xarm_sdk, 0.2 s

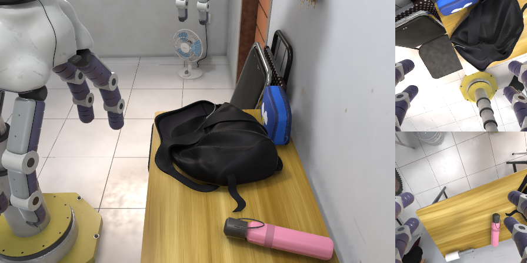R 748 -382 378, 0 0 -100, -6 100 0, 186, tips 30 -106 235, 29 106 235, -29 106 235, -29 -106 235. L 725 284 399, 1 0 -100, 0 -100 0, 187, tips 30 106 235, 29 -106 235, -29 -106 235, -29 106 235. Camera 1091 -689 741, -30 73 -61, 93 38 0
right.set_servo_cartesian([748.1, -381.9, 377.7, 179.9, -0.1, -176.7])
right.set_gripper_position(784)
right.move_thumb(29.5, -106.1, 234.9)
right.move_index(29.5, 105.6, 235.2)
right.move_middle(-29.5, 105.6, 235.2)
right.move_ring(-29.5, -105.7, 235.2)
left.set_servo_cartesian([725.5, 284.1, 398.7, -179.9, -0.3, 0.1])
left.set_gripper_position(787)
left.move_thumb(29.5, 106.3, 234.8)
left.move_index(29.5, -106.0, 235.0)
left.move_middle(-29.5, -106.0, 235.0)
left.move_ring(-29.5, 106.1, 234.9)

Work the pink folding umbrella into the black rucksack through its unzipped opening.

right.set_servo_cartesian([764.7, -365.6, 358.7, 180.7, 1.1, -164.6])
right.set_gripper_position(727)
right.move_thumb(29.5, -100.1, 233.9)
right.move_index(29.5, 95.6, 234.2)
right.move_middle(-29.5, 95.6, 234.2)
right.move_ring(-29.5, -95.7, 234.2)
left.set_servo_cartesian([730.0, 280.3, 376.7, -180.0, -2.6, 0.1])
left.set_gripper_position(726)
left.move_thumb(29.5, 100.3, 234.8)
left.move_index(29.5, -95.0, 235.0)
left.move_middle(-29.5, -95.0, 235.0)
left.move_ring(-29.5, 95.1, 235.0)
